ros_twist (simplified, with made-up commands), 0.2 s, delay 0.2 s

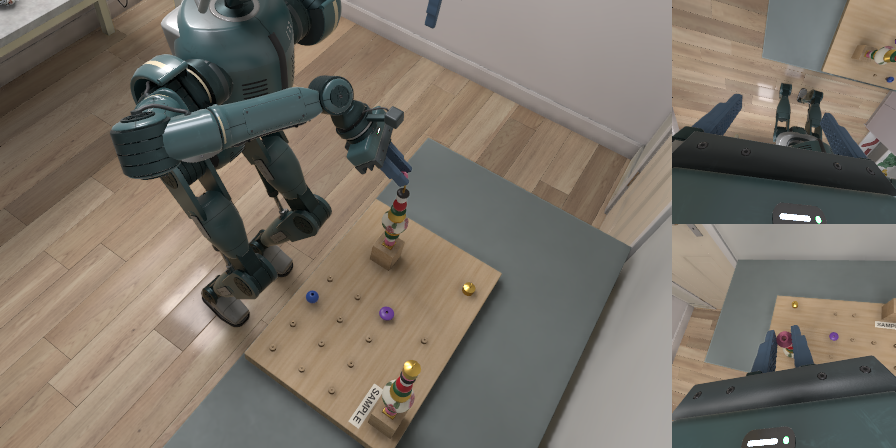R 505 -96 322, 66 25 -71, 35 -94 -1, 21. L 391 214 456, 0 0 -100, 0 -100 0, 110. Base. Camera 741 -745 1118, -28 50 -82, 82 57 7

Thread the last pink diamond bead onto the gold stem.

right_twist: {linear: {x: 0.001, y: -0.001, z: -0.028}, angular: {x: 0.00, y: 0.00, z: 0.00}}
right_gripper: {position: 0.019}
left_twist: {linear: {x: 0.000, y: 0.000, z: 0.000}, angular: {x: 0.00, y: 0.00, z: 0.00}}
left_gripper: {position: 0.110}
cmd_vel: {linear: {x: 0.000, y: 0.000}, angular: {z: 0.00}}
